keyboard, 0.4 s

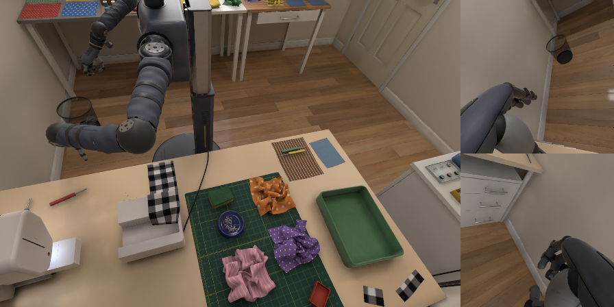R -663 797 1065, 0 100 0, -66 0 -75, 15, tips 17 26 106, 18 68 108, 7 44 75, -10 40 66, -21 39 59. L -557 774 545, 0 100 0, 75 0 -66, 96, tips 15 12 123, 21 -106 124, 4 -106 125, -13 -107 122, -28 -104 102. Base. Camera 1677, 6 81 58, 100 -8 0

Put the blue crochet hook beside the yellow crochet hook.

B 118 0 -0.1
